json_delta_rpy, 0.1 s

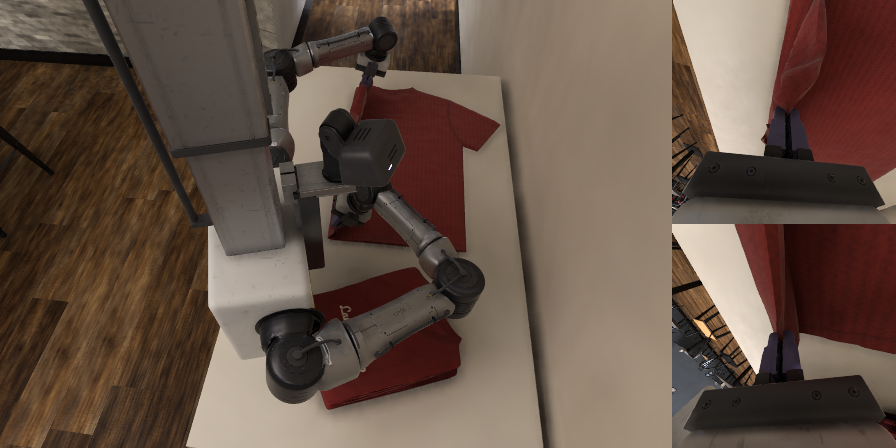R 188 228 868, -51 16 -84, 81 -25 -54, 3. L 358 689 963, -24 7 -97, 92 -29 -25, 3. Base. Camera 90 -509 1905, 7 57 -82, 99 -16 -3

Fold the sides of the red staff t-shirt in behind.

{"right": {"position": {"x": -1.6, "y": 1.4, "z": 0.0}, "rotation": {"roll": 0.0, "pitch": -0.2, "yaw": 0.4}, "grip": 0.01}, "left": {"position": {"x": -4.8, "y": 2.7, "z": 0.0}, "rotation": {"roll": 0.1, "pitch": -0.1, "yaw": 0.4}, "grip": 0.01}, "base": {"forward": 0.0, "left": 0.0, "turn_left": -0.4}}
